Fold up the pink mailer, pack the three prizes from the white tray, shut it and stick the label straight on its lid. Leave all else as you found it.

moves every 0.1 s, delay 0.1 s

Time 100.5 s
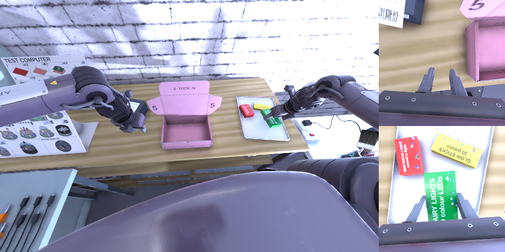C556 R608631353494595531599500517057e625557259 L444622326503598521599500487030e387536266 E482556

R457484483500497500500
R451494480500497500500
R450496479500497500500
R450497479500496500500
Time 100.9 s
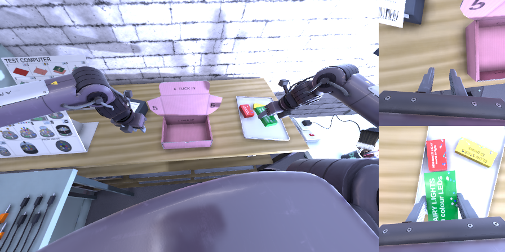C556 R590625346494595530598500521057e626556259 L444622326503598520599500487030e387536266 E482556

R450497479500496500500e499498514
R450498479500497501500
R450497481500497501500
R449498485500496500500
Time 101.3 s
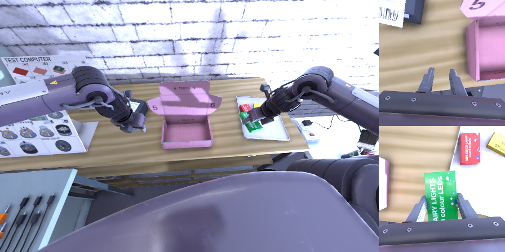C556 R568624338492595530596500526057e625554267 L444621326503598520599500487030e387536266 E482556

R448498490500496500500
R447499494
R447499498500498500500e472479557
R447499499500498500500e464478558
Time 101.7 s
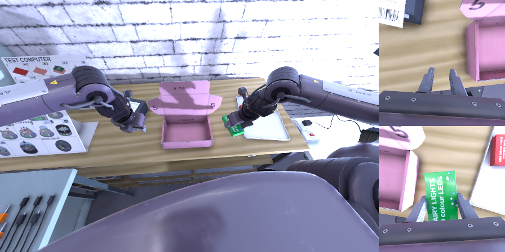C556 R548623334491595530595500530057e620548283 L444621326503598521599500487030e388536266 E482556

R446498500e456480556
R446499499e450483551
R447500499e449486543
R452506500
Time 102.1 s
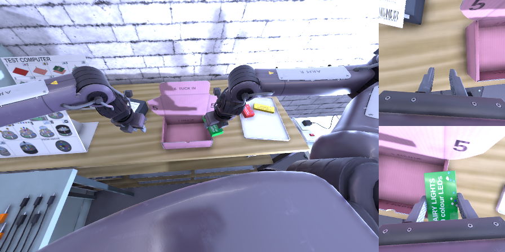C556 R522624335491595529595499532057e596538312 L444622326503598520599500487030e388536266 E482556

R459512501
R476509500
R493502499
hold
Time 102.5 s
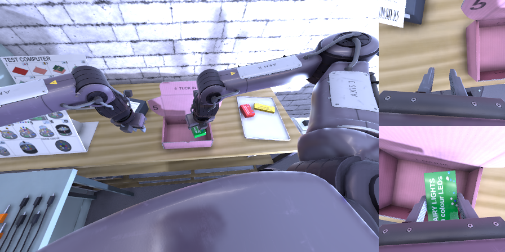C556 R508627335491595529595499532057e584538319 L445621326503598520599500487030e388536265 E482556

hold
hold
hold
hold
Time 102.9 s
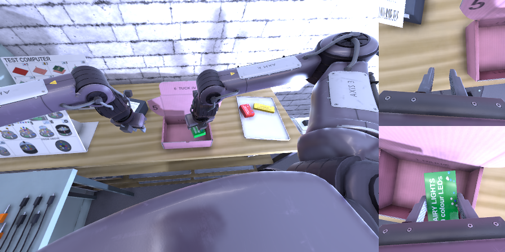C556 R507627335490595529595500532057e584538319 L444621326503598521599500487030e388536266 E482556

R501499499
hold
R501499499
hold
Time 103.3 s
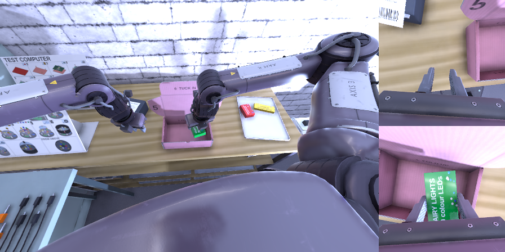C556 R508627335490595529595500532057e584538319 L444621326503598521599500487030e388536266 E482556

hold
R499517506
R499535511
R500542509e493519505
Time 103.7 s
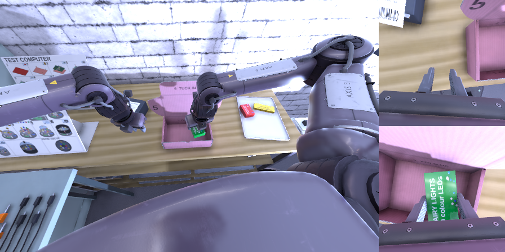C556 R508635338491595529595499532057e583543320 L444621326503598521599500487030e388536266 E482556

R500540504e492517505
R500529500
R501517498500500500512
R501507498
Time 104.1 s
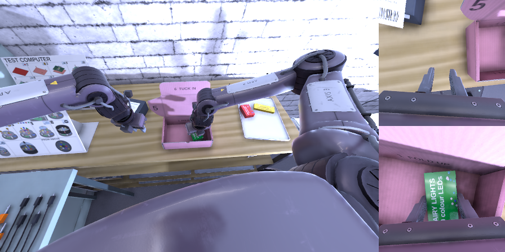C556 R508649339491595529595499532057e581549321 L444622326503598521599500487030e388536265 E482556

hold
hold
hold
hold
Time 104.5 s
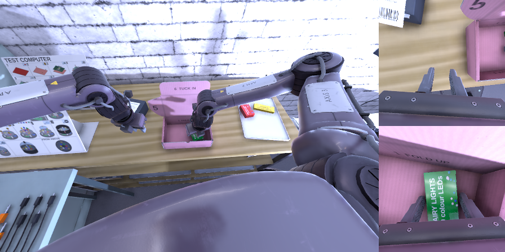C556 R508650339491595529595499532069e581549321 L444622326503598520599500487030e388536266 E482556

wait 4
R500499499
hold
hold
R500477496
R501455493500500501510e508479496
R503448493e509475494
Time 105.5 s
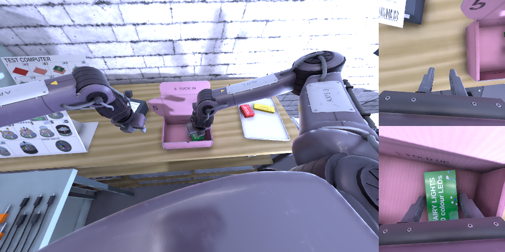C556 R508643338490595529595500532069e583545320 L444622326503598520599500487030e388536265 E482556

R509452493e513478491
R525466494500500499500
R540480496
R549491497500501500500
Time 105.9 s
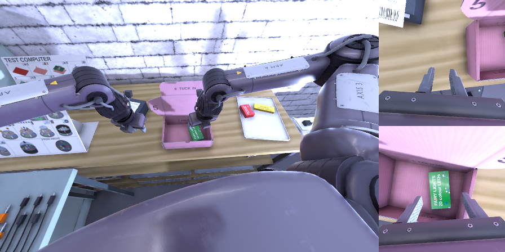C556 R516625336490595529595500532079e596539312 L444622326503598521599500487030e388536266 E482556

R551498497500502500500
R552500497500502500500
R551500498500502500500
R549500502500502499500
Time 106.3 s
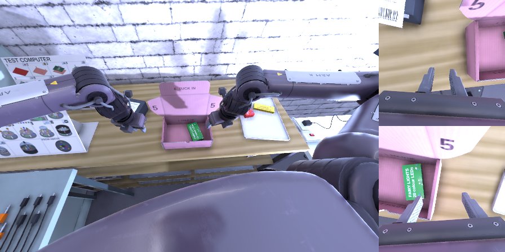C556 R535624335490595529595500530079e611544297 L444622326503598521599500487030e388536266 E482556

R547500509500502499500
R543501521500502500500
R538502531500502500500
R535503535500502499500
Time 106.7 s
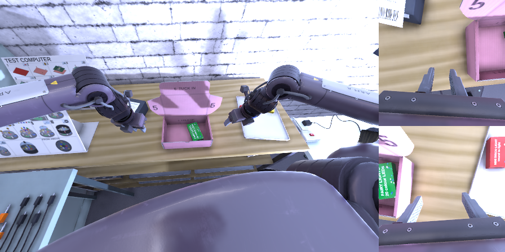C556 R558625342491595530596501527079e622550277 L444621326503598521599500487030e387536266 E482556

R533502537501502499500
R532502537501502499500
R532502536500503500500
R533502536
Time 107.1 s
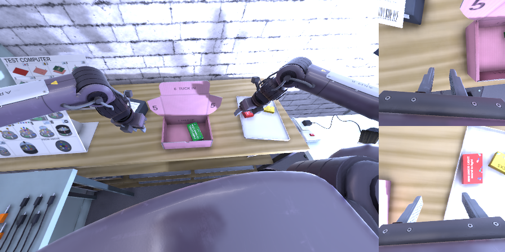C556 R573626359493595530597500524079e621549280 L444622326503598520599500487030e388536266 E482556

R532504535501502500500
R526516528
R518525520501501499500
R509518510e494497512 Le501501501
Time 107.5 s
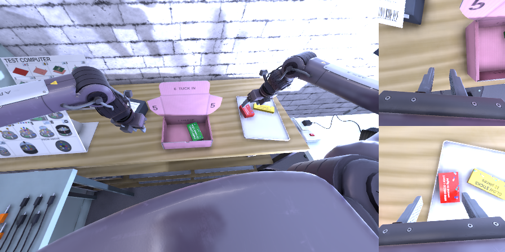C556 R586632373493595530598500522079e618549286 L444622326503598521599500487030e387536265 E482556

R502505501
hold
hold
hold
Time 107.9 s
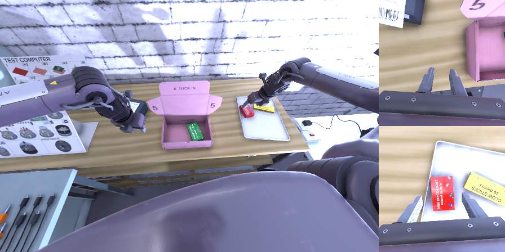C556 R588635375494595530598500521079e618548286 L444621326503598521599500487030e387536265 E482556

hold
hold
R498499499
hold
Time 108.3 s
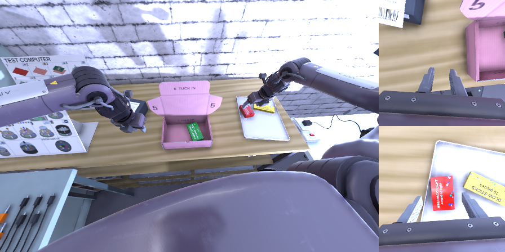C556 R588635375494595530598500521079e618548286 L444622326503598520599500487030e387536265 E482556

hold
hold
R500509503
R501519507
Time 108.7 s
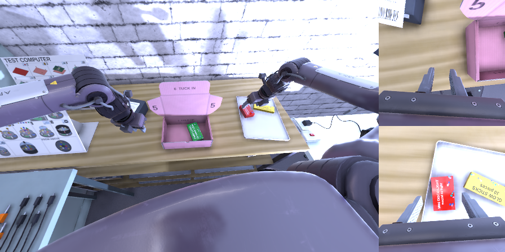C556 R587636375494595531598500521079e617548288 L444621326503598521599500487030e387536266 E482556

R500525505
R499525501500500501471
R499518498
R500510497
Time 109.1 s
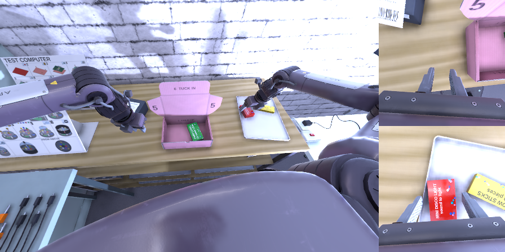C556 R588646377493595530598500521079e615549291 L444622326503598520599500487030e387536265 E482556

R500504498
hold
hold
hold
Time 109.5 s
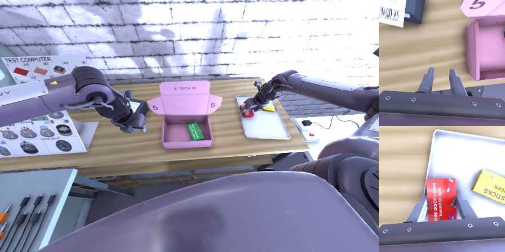C556 R588648377492595531598501521054e616550292 L444621326503598521599500487030e388536266 E482556

hold
R500503499500499499495
hold
hold
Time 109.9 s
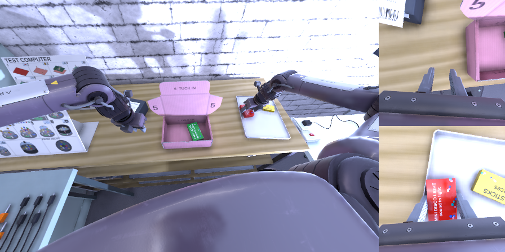C556 R588648377493595531598500521054e615550292 L444622326503598521599500487030e388536266 E482556

R500480499
R500459498499499500500
R496448494500493500500
R492451487500487500500
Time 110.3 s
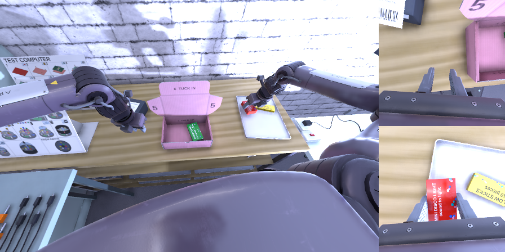C556 R587634376492595530597500526054e618548287 L444622326503598520599500487030e387536265 E482556

R484465475500483500500
R476482463500481500500
R472493458500480500500
R471496456500480500500
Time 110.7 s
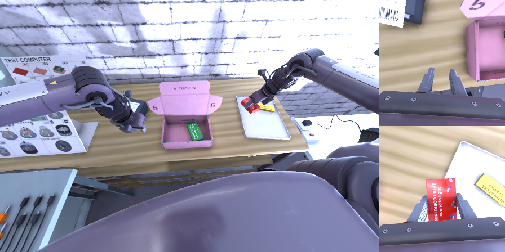C556 R578625363484595527586500552054e622550278 L444621326503598521599500487030e387536266 E482556

R471497456500481500500
R471498456499481500500e504508485
R470498456499480500500e502508487
R469497459500480500500e501505493
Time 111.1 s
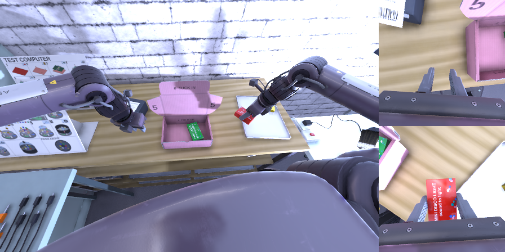C556 R565623343477595520566500575054e624553270 L444621326503598520599500487030e387536266 E482556

R462497468500481500500
R456499477499481500500
R451499488499480500500
R449499495500480501500
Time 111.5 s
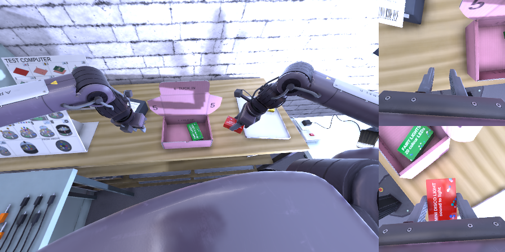C556 R547623334472595512541500591054e622550278 L444621326503598521599500487030e387536266 E482556

R448499497500481501500
R449499497500482501500
R449499497501486500500e469483545
R449498497501492500500e465483542
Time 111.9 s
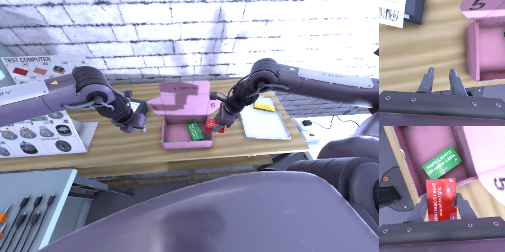C556 R524624333470595505516500599054e610543298 L444622326503598520599500487030e388536266 E482556

R449498497500496500500e462486539
R449499497e458490536
R449499497e456492532
R449500497e453495529
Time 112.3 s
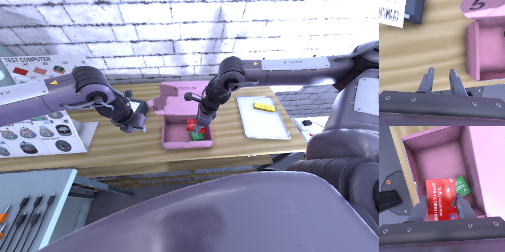C556 R501623332470595503512500599054e592537314 L444621326503598520599500487030e388536266 E482556

R454506498e456500524
R462512499e462505518
R479509500
R494502499
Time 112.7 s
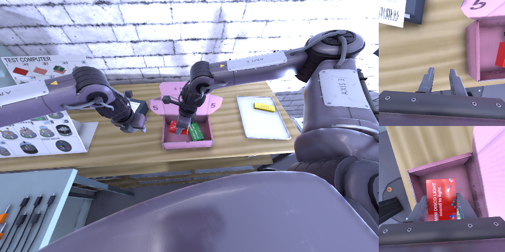C556 R486627332470595503512501599054e577539322 L445622326503598520599500487030e388536265 E482556

R501499499
hold
hold
hold
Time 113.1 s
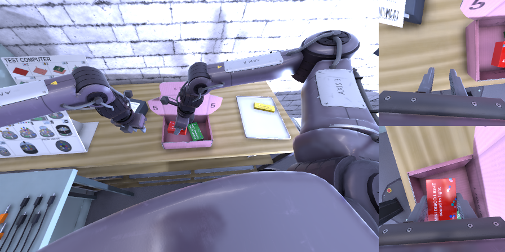C556 R485627332469595504512500599054e577539322 L444622326503598521599500487030e388536266 E482556

R501499500
hold
R502499499
hold
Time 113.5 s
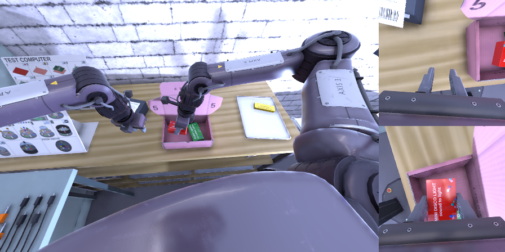C556 R486627332469595503512500599054e577539322 L444622326503598521599500487030e388536265 E482556

hold
hold
R499518503
R499536505
R500542504
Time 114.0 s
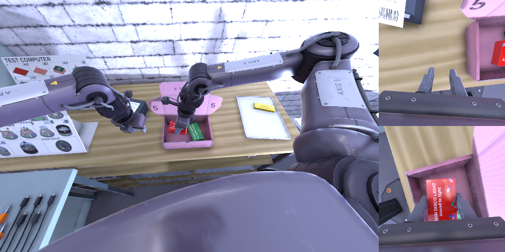C556 R486633334470595503512500599054e576543323 L444622326503598521599500487030e388536266 E482556

R501539502e490517504
R501529499
R501516498501500501512
R500507498
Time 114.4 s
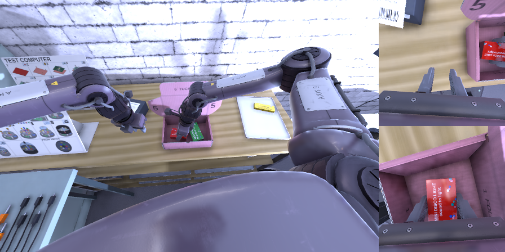C556 R486648334469595503512500599054e574549324 L444622326503598520599500487030e388536265 E482556

hold
hold
hold
hold
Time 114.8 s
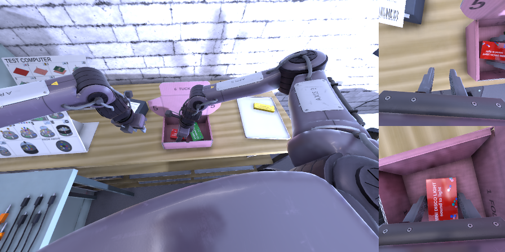C556 R485650334469595504512500599066e573550324 L444622326503598521599500487030e388536266 E482556

R501498499
hold
hold
hold
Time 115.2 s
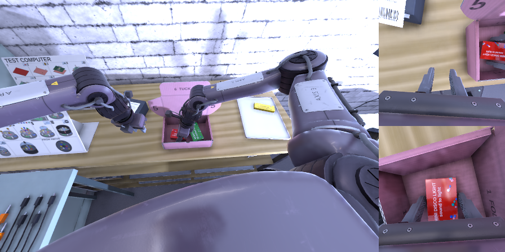C556 R486650334469595504512500599066e574550324 L444622326503598521599500487030e388536266 E482556

R500477498
R501454497
R504447497e509475495
R510452497500500499503e513476493
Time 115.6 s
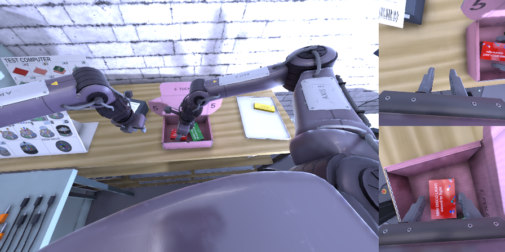C556 R486637334469595504512500599066e578542322 L444622326503598520599500487030e388536265 E482556

R526466499e527484487
R542482500e538495481
R551493500e545502475
R553498500499501500500e543505472
